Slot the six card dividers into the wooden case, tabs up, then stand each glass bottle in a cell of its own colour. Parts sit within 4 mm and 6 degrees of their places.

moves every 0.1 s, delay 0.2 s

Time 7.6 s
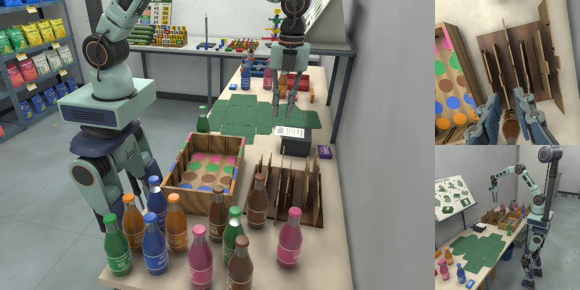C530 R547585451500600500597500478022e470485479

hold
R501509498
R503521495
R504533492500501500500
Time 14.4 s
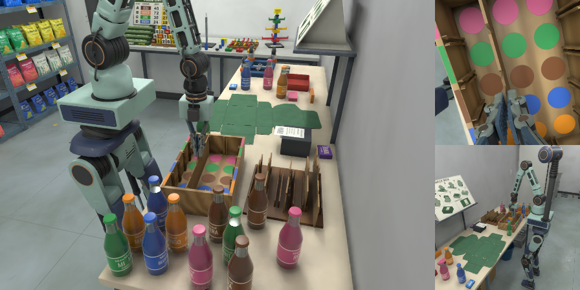C530 R486627463500600499598499481003e456476478

hold
hold
hold
R500500500500500500516
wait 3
R500496500
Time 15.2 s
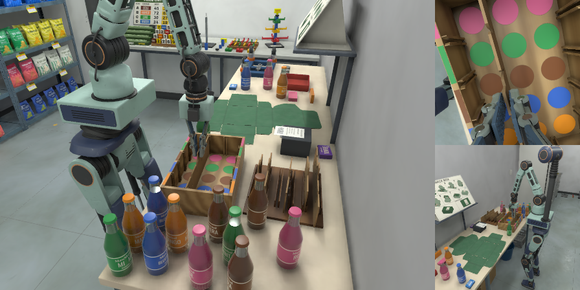C530 R486627463500600499598499481015e456476478

R500486500
R505477499
R519475496
R534479493
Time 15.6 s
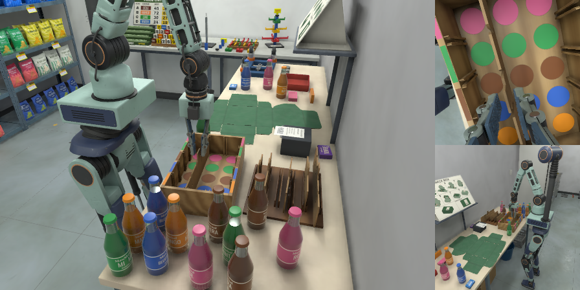C530 R486626463500600499598500481022e453474479

R544490491500501501500
R549497490
R550500489500501500500
R550500489500501499500
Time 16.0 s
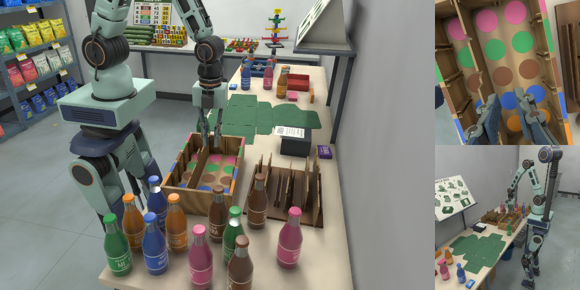C530 R499616460500600499598500480022e453474481

R550500489500501499500
R550499489500501499500
R550499489500501499500
R551499489500501499500e527524497
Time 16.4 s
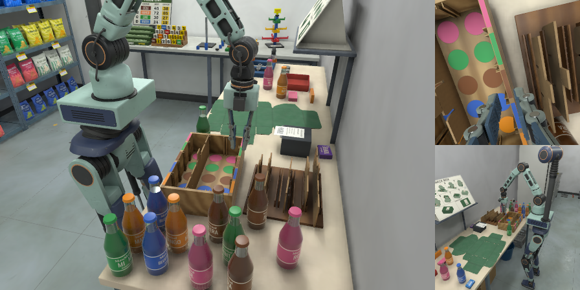C530 R521616456499600500598500479022e465482477

R551500489500502499500
R550500490
R550499489
R551499489499501499500
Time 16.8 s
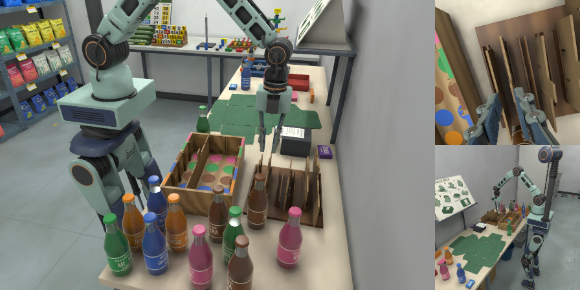C530 R543615451499600500597501477022e477493475

R550499489
R548499490500501498500
R541499491500501498500
R531501493
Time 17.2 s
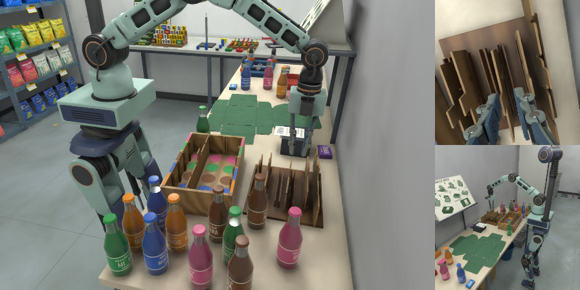C530 R564615446499600500597501476022e489510472

R519504496
R510505498
R504503499
R501501500
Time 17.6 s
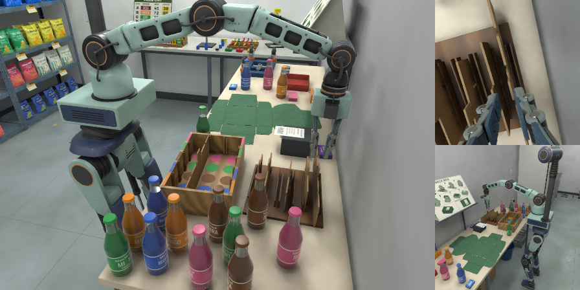C530 R578616443499600500597501475022e497527470

hold
hold
R500508500500501500500
R500517499
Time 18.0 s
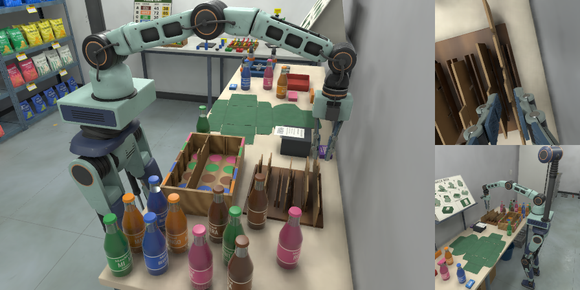C530 R579617443500600500597500475022e497528470

R500522499
R500521499
R500515500
R500510500500500500478
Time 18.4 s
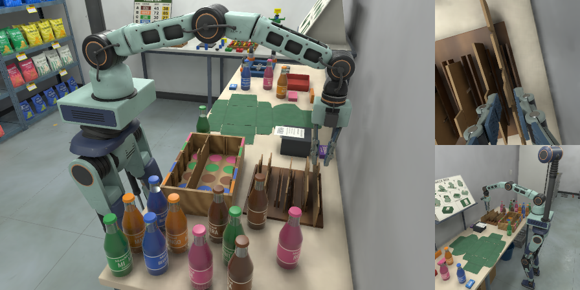C530 R579623443500600500597500474022e498532470

R500506500
hold
hold
hold
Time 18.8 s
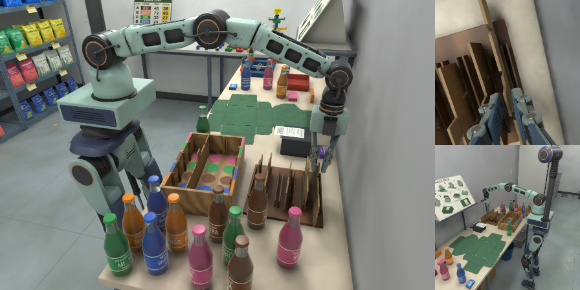C530 R579628443500600500597500474011e498534470

R500487500
R500472500
R500457500
R499449501
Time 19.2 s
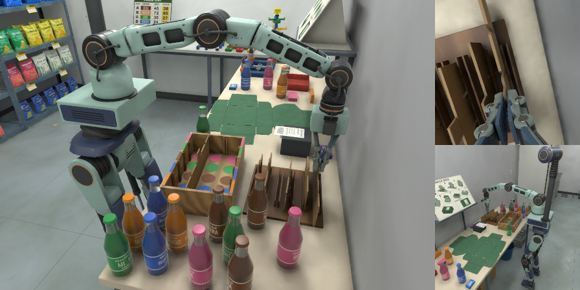C530 R579626443500600500597500474003e498533470

R495445501
R488447502500499500500
R478452505
R469458507
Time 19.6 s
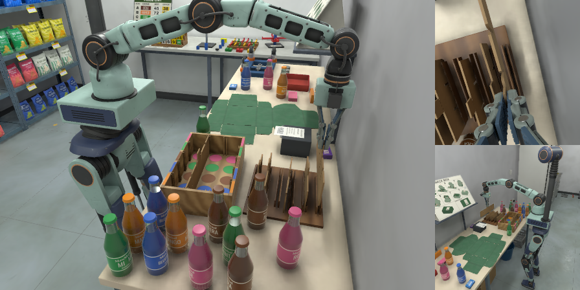C530 R579608443501600500597499474003e495522470

R460468509500499501500e468447512
R453477510501498501500e463449513
R449487512
R447493512500499501500
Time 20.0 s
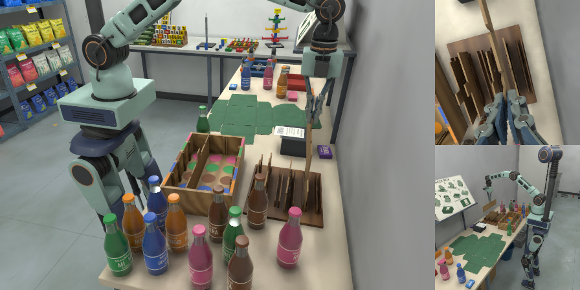C530 R565586446501600499597498475003e483499474

R446497512
R446498512500499502500
R446498512501499502500
R447498512501499501500
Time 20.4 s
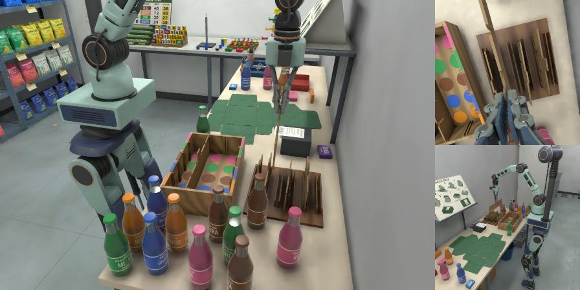C530 R542582451502600499597498477003e464480479

R446503512
R448509512500499501500
R455522510500498502500
R463533508
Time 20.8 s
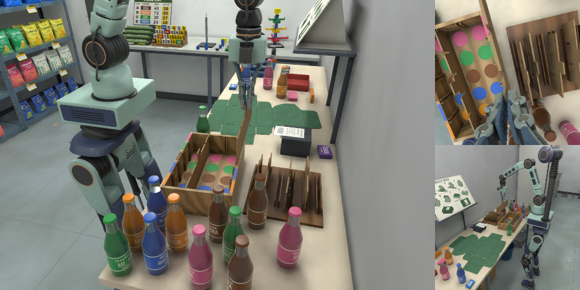C530 R522582456502600500598498478003e446470484

R476537505
R488534503500499500500
R495526502
R499517501
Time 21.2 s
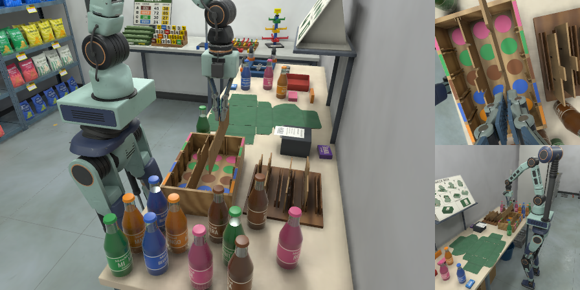C530 R503595460501600500598499480003e440468486

R500507500
hold
hold
R500507500
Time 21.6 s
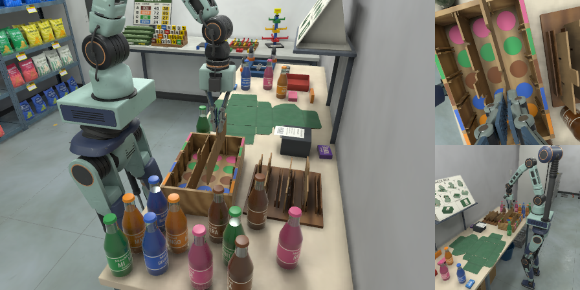C530 R501603461501600500598499481003e445470484

R500515500
R500520500
R500522500
R500528500
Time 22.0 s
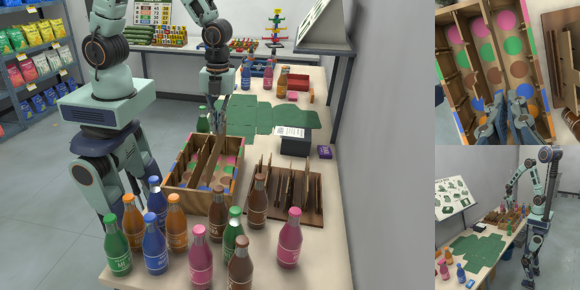C530 R501606461501600500598499481003e447471483

R501534500
R501532500
R500526500
R499517500
